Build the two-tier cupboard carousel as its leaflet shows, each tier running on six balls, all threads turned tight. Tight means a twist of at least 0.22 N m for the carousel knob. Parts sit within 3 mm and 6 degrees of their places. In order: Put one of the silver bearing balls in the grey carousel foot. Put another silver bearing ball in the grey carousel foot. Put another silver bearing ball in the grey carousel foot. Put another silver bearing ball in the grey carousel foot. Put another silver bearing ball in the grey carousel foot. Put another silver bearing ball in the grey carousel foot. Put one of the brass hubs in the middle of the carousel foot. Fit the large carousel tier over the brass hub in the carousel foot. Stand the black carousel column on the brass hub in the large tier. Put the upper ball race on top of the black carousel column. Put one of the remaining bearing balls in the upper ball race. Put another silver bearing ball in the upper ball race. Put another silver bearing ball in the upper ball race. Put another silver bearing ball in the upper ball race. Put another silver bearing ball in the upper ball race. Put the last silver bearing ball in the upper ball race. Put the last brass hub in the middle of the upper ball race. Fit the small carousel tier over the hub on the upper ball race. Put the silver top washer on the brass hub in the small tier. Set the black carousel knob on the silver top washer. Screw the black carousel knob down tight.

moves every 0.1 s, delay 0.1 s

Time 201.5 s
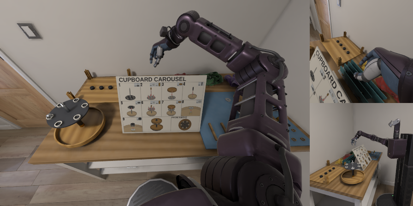C547 R502557369465592484456499590015t513520604i513559605m505537562r491533555l482533550e578539316 E474547

R554517512500516499500
R554518510500517498500
R554519507499516497500
R554520505498516497500
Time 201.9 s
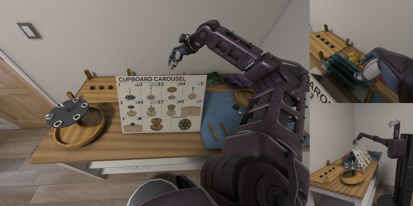C547 R524563375463593492477500597015t513520604i513559605m505537562r491533555l482533550e588544308 E474547

R554521503498516497500
R554522501498516497500
R554522499498515496500
R554522497498516496500
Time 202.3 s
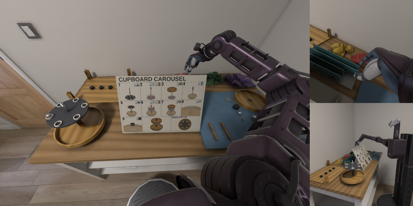C547 R546572378465594497499503600015t513520604i513559605m505537562r491533555l482533550e596548299 E474547

R554521495498516496500
R553521493497515495500
R554521491497515495500
R553521489497516495500
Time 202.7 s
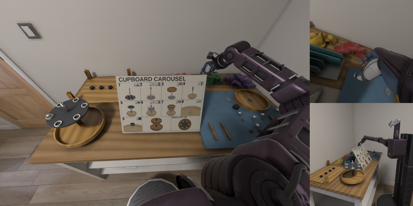C547 R569581376470596501521505598015t513520604i513559605m505537562r491533555l482533550e602551291 E474547

R553520488497516495500
R552519487497516495500
R553519485497516495500
R553518483497517495500
